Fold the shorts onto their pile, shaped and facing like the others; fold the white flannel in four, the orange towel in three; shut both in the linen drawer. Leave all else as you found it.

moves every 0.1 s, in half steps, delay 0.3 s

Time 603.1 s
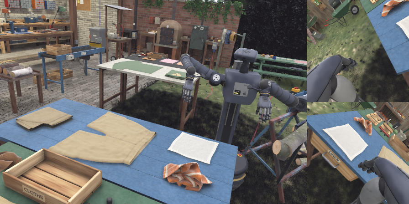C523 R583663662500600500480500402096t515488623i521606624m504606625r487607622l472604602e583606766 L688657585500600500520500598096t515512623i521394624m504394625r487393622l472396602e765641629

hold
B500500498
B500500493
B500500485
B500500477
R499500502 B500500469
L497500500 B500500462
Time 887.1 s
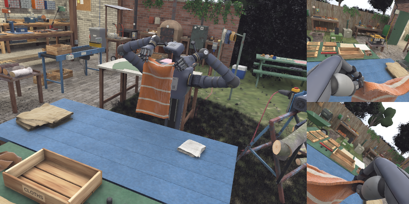C523 R494595659483591461464458417000t515541624i522551626m504547626r487547622l472549609e443592729 L546595636425563521539517590000t514455624i522444627m504458623r488453622l473451609e657618645

R511482530e510476534 L514484529
R512484532e508480530 L515486530
R512488532e505486521 L515488530
R511492530e505488518 L513492526
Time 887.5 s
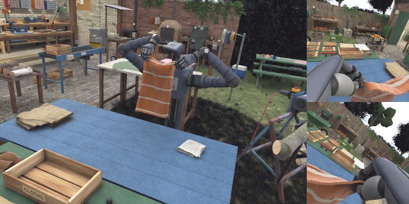C523 R496593662483591461464458417000t515541624i522551626m504547626r487547622l472549609e443590731 L547593640425563521539517590000t514455624i522444627m504458623r488453622l473451609e657617646

R509496526e504488522 L512496525
R508500523e504488522 L511500522
R508504520e502492521 L508504520
R507514517e500498514 L507514517
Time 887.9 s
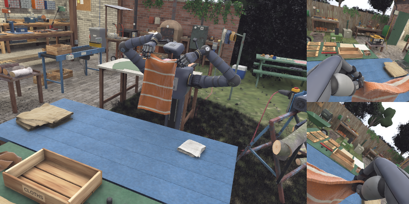C523 R498591668483591461464458417000t515541624i522551626m504547626r487547622l472549609e445587736 L550591645425563520539517591000t514455624i522444627m504458623r488453622l473451609e659616647

R505524513e496502509 L507524515
R505534511 L505534511
R505540511 L504540508
R503540507 L503538507
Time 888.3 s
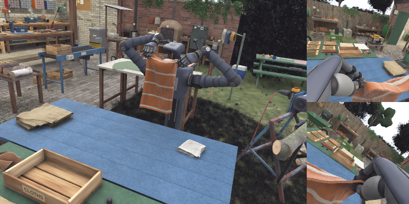C523 R500593673483591461464458417000t515541624i522551626m504547626r487547622l472549609e445585741 L552593650425563520539517591000t514455624i522444627m504458623r488453622l473451609e661617649

R500536503 L500534503
R500532500 L498534499
R500530497 L500532497
R497532493 L499532494
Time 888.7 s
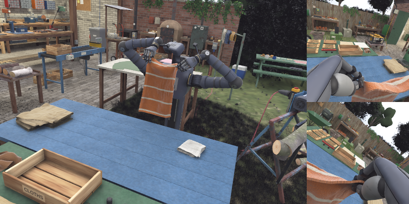C523 R500601675483591461464458417000t515541624i522551626m504547626r487547622l472549609e444587741 L553601652425563520539517590000t514455624i522444627m504458623r488453622l473451609e664621651

R496532492 L497532493
R495532489 L495532489
R494532488 L495530487e511512508
R493530485 L493532485e509508508
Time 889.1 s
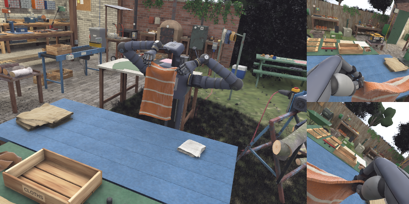C523 R500608674483591461464458417000t515541624i522551626m504547626r487547622l472549609e442589740 L553608651425563521539517590000t514455624i522444627m504458623r488453622l473451609e667624652

R494530484 L491530484
R493528483 L493528483
R491526482 L494526481
R491520484 L494520484
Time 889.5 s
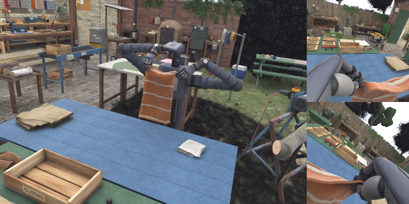C523 R499615671483591461464458417000t515541624i522551626m504547626r487547622l472549609e440591738 L551615648425563521539517590000t514455624i522444627m504458623r488453622l473451609e669627654

R495514489e498502499 L494514488
R497508493 L497508493
hold
hold
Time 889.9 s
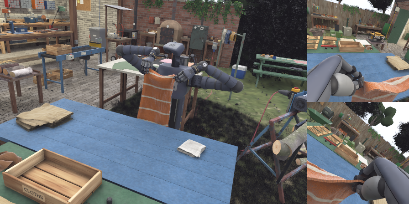C523 R497620667483591462464458417000t515541624i522551626m504547626r487547622l472549609e439594736 L550620644425563521539517590000t514455624i522444627m504458623r488453622l473451609e669629654

hold
hold
hold
hold
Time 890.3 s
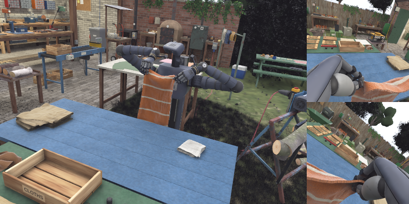C523 R497621667483591461464458417000t515541624i522551626m504547626r487547622l472549609e439594736 L550621644425563521539517590000t514455624i522444627m504458623r488453622l473451609e669629654

hold
hold
hold
hold
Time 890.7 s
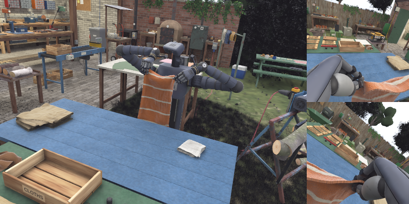C523 R497621667483591461464458417000t515541624i522551626m504547626r487547622l472549609e439594736 L550621644425563521539517590000t514455624i522444627m504458623r488453622l473451609e669629654

hold
hold
hold
hold
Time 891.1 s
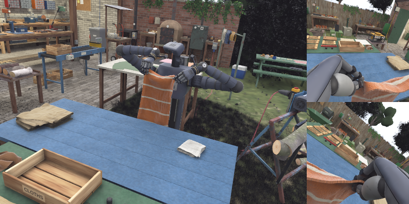C523 R497620667483591461464458417000t515541624i522551626m504547626r487547622l472549609e439594736 L550621644425563521539517590000t514455624i522444627m504458623r488453622l473451609e669629654

hold
hold
hold
hold
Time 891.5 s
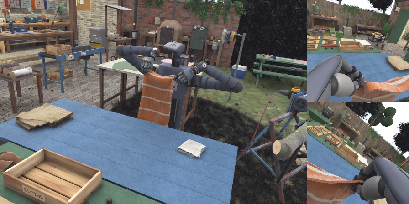C523 R497621667483591461464458417000t515541624i522551626m504547626r487547622l472549609e439594736 L550621644425563521539517590000t514455624i522444627m504458623r488453622l473451609e669629654

hold
hold
hold
hold
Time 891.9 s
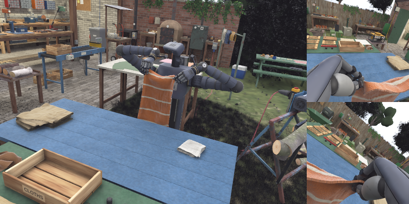C523 R497621667483591461464458417000t515541624i522551626m504547626r487547622l472549609e439594736 L550621644425563521539517590000t514455624i522444627m504458623r488453622l473451609e669629654

hold
hold
hold
hold
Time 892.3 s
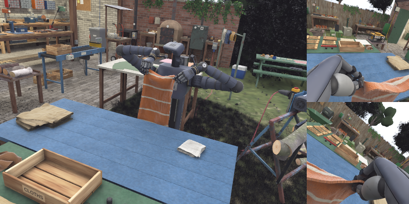C523 R497621667483591461464458417000t515541624i522551626m504547626r487547622l472549609e439594736 L550621644425563521539517590000t514455624i522444627m504458623r488453622l473451609e669629654

hold
hold
hold
hold
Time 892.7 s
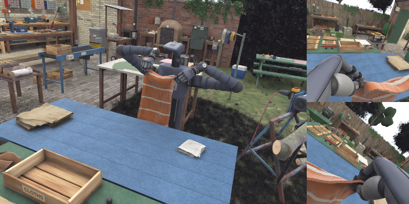C523 R497621667483591461464458417000t515541624i522551626m504547626r487547622l472549609e439594736 L550621644425563521539517590000t514455624i522444627m504458623r488453622l473451609e669629654

R497502493 L496502492
R491506484 L493506483
R487510474503500500500 L489512473
R484512467504500498500 L487514466503500500500
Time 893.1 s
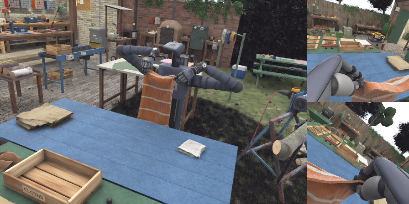C523 R497621667483591461464458417000t515541624i522551626m504547626r487547622l472549609e439594736 L550621644425563521539517590000t514455624i522444627m504458623r488453622l473451609e669629654

R483516461504500498500 L485516463
R481518460504500498500 L481516460503500500500
R481518460504500498500 L483518459
R481520460504500498500 L483518459501500498500
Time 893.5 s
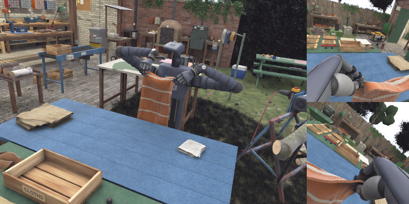C523 R495622662484591463463460416000t515541624i522551626m504547626r487547622l472549609e438596734 L548623639425563521539516591000t514455624i522444627m504458623r488453622l473451609e668630652

R483518459503500500500 L483520459503500500500
R481518457503500500500e499510487 L483520459504500498500
R481520460504500498500 L484520460
R481520460504500498500 L484520460503498500500
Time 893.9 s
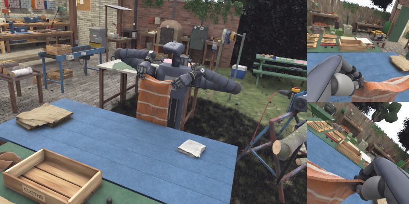C523 R490627652485593467463463415000t515541624i522551626m504547626r487547622l472549609e436601730 L543627629426564523540514591000t514455624i522444627m504458623r488454622l473451609e664631648

R481520460504500498500 L483520461503498500500
R481520460504500498500 L481520460503500500500e483500486
R481522460504500498500 L483520459503500500500e479498485
R481522460504500498500 L484520460e483504486
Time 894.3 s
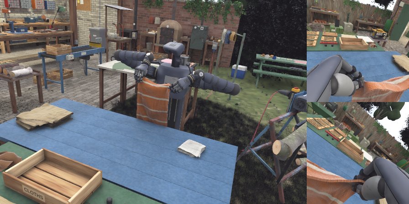C523 R486632643486594470462467414000t515541624i522551626m504548626r487547622l472549609e436603727 L540632620427564524540511591000t514455624i522444627m504458623r488453622l473451609e660632645

R481520460504500498500 L483522461503500500500e481506485
R483522461504500498500 L483522461504500498500
R483522461504500498500 L483524461
R481522460504500498500 L481524460503498500500
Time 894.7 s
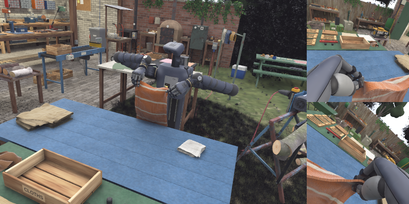C523 R483636636488595472462470413000t515541624i522551626m504548626r487547622l472549609e436607723 L536636612427564525540509591000t514455624i522444627m504458623r488453622l473451609e656633641

R481524460504500498500 L483522461504498498500
R483524461504500498500 L483522461504500498500
R483524461506500499500e508506481 L483524461
R483524461506500499500 L484526460503500500500
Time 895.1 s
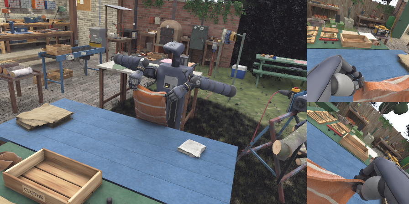C523 R479641626489597476461474411000t515541624i522551626m504548626r487547622l472549609e437610718 L532642603428564527540506592000t514455624i522444627m504458623r488453622l473451609e651634638

R483522461504500498500 L485526463504500498500
R482524463504500498500 L485524463e475502487
R482524466504500498500 L484522464503498500500
R487522469504500498500 L485520470503498500500
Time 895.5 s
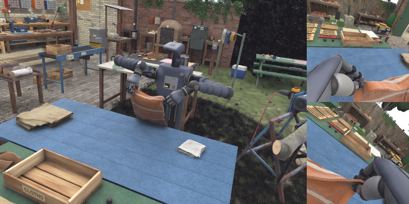C523 R475647618491598480461478410000t515541624i522551626m504548626r487547622l472549609e438612714 L529647594429564529540503591000t514455624i522444627m504458623r488453622l473451609e646636634

R490516476 L490518476
R493512483501500498500 L493512483501500498500
R494506491 L497504491
hold
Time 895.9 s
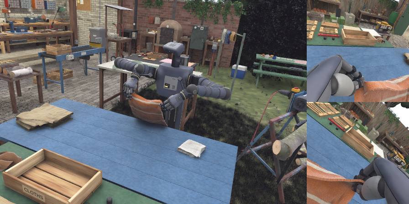C523 R472652610492598483461482410000t515541624i522551626m504548626r487547622l472549609e440615709 L525652587429564530540501592000t514455624i522444627m504458623r488453622l473451609e640637631

hold
R502498501
hold
L500500500
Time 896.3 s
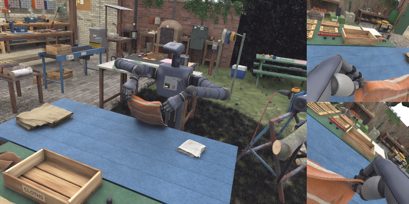C523 R471653609493598484461482410000t515541624i522551626m504548626r487547622l472549609e441616708 L525653585430564531540500592000t514455624i522444627m504458623r488454622l473451609e638638630

hold
hold
hold
hold
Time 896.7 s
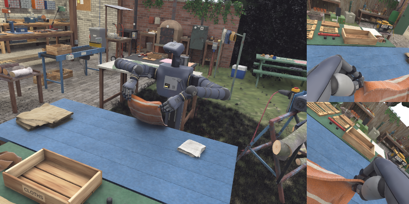C523 R471653609493598484461482410000t515541624i522551626m504548626r487547622l472549609e441616708 L525653585430564530540500592000t514455624i522444627m504458623r488454622l473451609e638638631

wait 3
R497504493 L496504495
R495510487 L495510487499500502500
R492516480 L492518480
R488522475499500502500 L491522474496500502500
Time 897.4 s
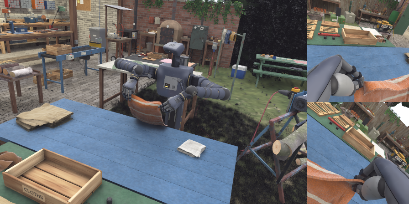C523 R471653609493598484461482410000t515541624i522551626m504548626r487547622l472549609e441616708 L525653585430564530540500592000t514455624i522444627m504458623r488454622l473451609e638638631

R486524471 L486524471
R487526469497500500500e509510484 L485526470496498502500
R486528468 L486526468494498501500
R486526468 L488528468494500501500
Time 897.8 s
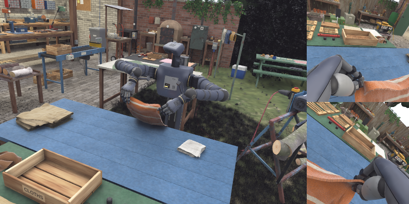C523 R469656604492598484461482410000t515541624i522551626m504548626r487547622l472549609e442618705 L523656581429564530540502592000t514455624i522444627m504458623r488453622l473451609e636640629

R486526468497500500500 L488528468496500502500
R486528468 L486528468496500502500
R486528468 L486526468496500502500
R487528469499500502500 L486528468496498502500
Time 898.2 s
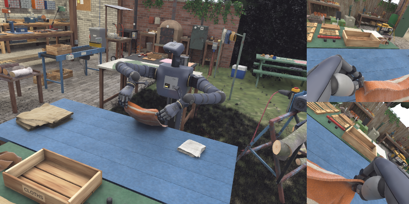C523 R466662598492598482461481410000t515541624i522551626m504548626r487547622l472549609e444621701 L520662574428564527540506592000t514455624i522444627m504458623r488453622l473451609e631644628

R487528469496500502500 L486528468495498504500
R487528469 L487528469493500503500
R485528470 L487528469493500503500
R486528468497500500500 L485528470e465516498
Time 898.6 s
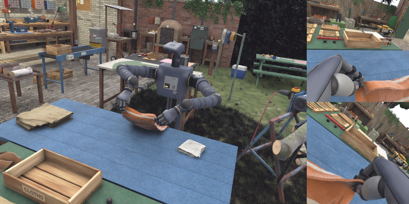C523 R463668590492598481461480410000t515541624i522551626m504548626r487547622l472549609e446626697 L517668567427564526540509591000t514455624i522444627m504458623r488453622l473451609e625649626

R486528468496500502500 L486530468496498502500e466518500
R487530469 L487528469493500503500e464522502
R486528471497500500500 L487530469493500503500e460522501
R486528471497500500500 L486528471493500503500
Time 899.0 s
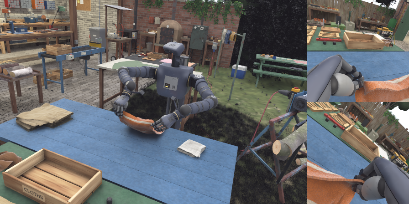C523 R460675583491597479462477411000t515541624i522551626m504548626r487547622l472549609e449630693 L513675559426563523539513591000t514455624i522444627m504458623r488453622l473451609e617654626

R488526472 L487526474
R490524476496500502500 L488524475496500502500
R492518480 L490518479496498502500
R493514485 L495514487497498500500
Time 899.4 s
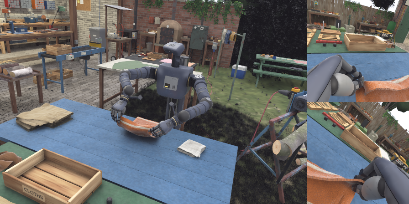C523 R457680577491597478462476411000t515541624i522551626m504548626r487547622l472549609e454635689 L511681553425563520539518590000t514455624i522444627m504458623r488453622l473451609e609658626

R497506493 L497508493497500500500
R498502499
hold
hold
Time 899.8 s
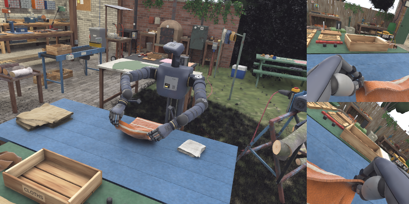C523 R455685572490597476462474411000t515541624i522551626m504548626r487547622l472549609e458639685 L509685549424563518539520590000t514455624i522444627m504458623r488453622l473451609e600660627

hold
hold
R504496508499502502500e493488507 L503494507496502499500
R507492515496502502500e483482515 L506490516491506499500
R510488524493500503500 L510488524488508496500
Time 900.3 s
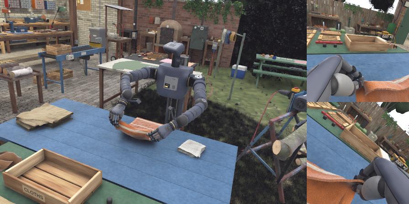C523 R455685572490597476462474411000t515541624i522551626m504548626r487547622l472549609e458639685 L509686548424563518539521590000t514455624i522444627m504458623r488454622l473451609e600661627

R513488531493500503500 L511488530485510497500
R515492535492500504500 L513488534482512495500
R515492535491500503500 L514490536479512495500
R515494537491500503500 L515492537479514495500
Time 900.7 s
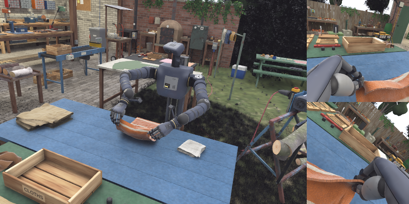C523 R457684575488596473462470412000t515541624i522551626m504548626r487547622l472549609e454636688 L510684552426565517543526586000t514455624i522444627m504458623r488454622l473451609e605661627

R515496537491500503500 L515496537479514495500
R516502536489500505500 L515498535479514495500
R516506536489500505500e477500526 L514504536479514495500
R516512536492500504500e480504522 L514506536477514494500e534504507
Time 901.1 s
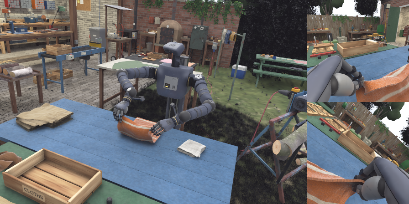C523 R460682583485593466463463415000t515541624i522551626m504548626r487547622l472549609e447635694 L514682560430571513552537577000t514455624i522444627m504458623r488454622l473451609e615663627

R515514537492500504500e481512521 L514510536477514494500e533506508
R515518537489500505500e482518522 L514514536479516495500e529512511
R515518535489500505500 L515518535479516495500
R514520532491500503500 L514518532477514494500
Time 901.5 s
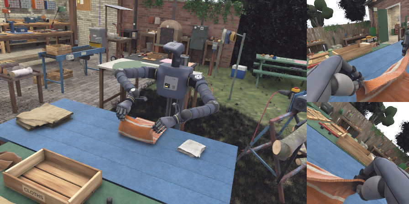C523 R463684591482590460464456418000t515541624i522550626m504547626r487547622l472549609e442636700 L517683567435575508561547564000t514455624i522444627m504458623r488453622l473451609e623664629

R514520532491500503500 L513520534477514494500
R514522532492500504500 L513520531481514496500
R514524529492500504500 L511522530483512496500
R511526527492500504500 L511524527483510496500
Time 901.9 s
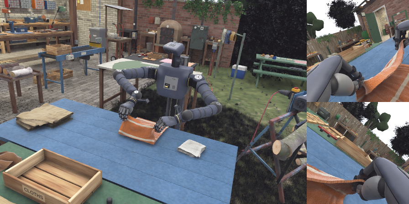C523 R466687597480586453465449421000t515541624i522550626m504547626r487547622l472549609e438640704 L519687573438578503569552551000t514455624i522444627m504458623r488453622l473451609e629667631

R512528525492500504500e497522508 L511526527483512496500
R512532525492500504500e499522504 L511528527483512496500
R512534525493500503500e498524506 L512532525483510496500
R508532523493500503500e498526506 L508532523485510497500
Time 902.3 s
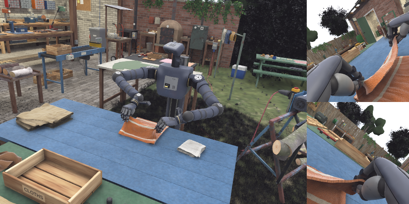C523 R469692604477582447467443425000t515541624i522550626m504547626r487547622l472549609e436645707 L522692580441581496575557535000t515454624i522444627m504457623r488453622l473451609e633670634

R506528519493500503500e498520506 L506528519488508496500
R507524515494500501500 L504524515490508498500
R505518511496500502500 L505518511492506497500
R504512505
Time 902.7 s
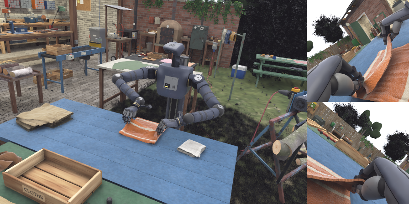C523 R471699609475578443468438428000t515541624i522550626m504547626r487547622l472549609e436650708 L524699585443581491579558522000t515454624i522444627m504457623r488453622l473451609e636675637

L500502503498502499500
L500500500
L500500500
Rt506540476i497475487 Lt506463476m501507495r500499500
